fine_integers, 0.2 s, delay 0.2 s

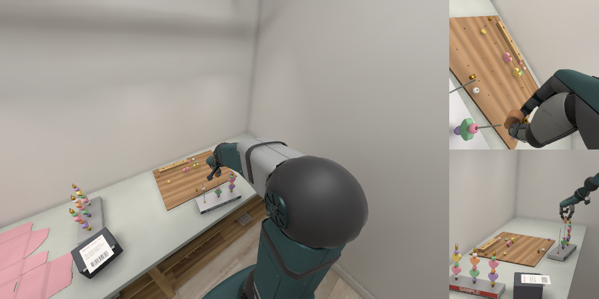R 514 -62 209, 6 -27 -96, 98 22 0, 1, tips 15 35 124, 16 59 125, 7 44 67. Base. Camera 20 135 717, 74 -35 -57, -43 -90 0
51422,-6228,20926,18158,22703,-2579,120,1525,3535,12423,1561,5936,12542,677,4374,6677,0,0,0

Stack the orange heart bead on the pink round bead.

51187,-6131,20403,17365,22664,-2699,0,1588,4098,12268,1662,5509,12367,668,4368,6657,8,-2,1
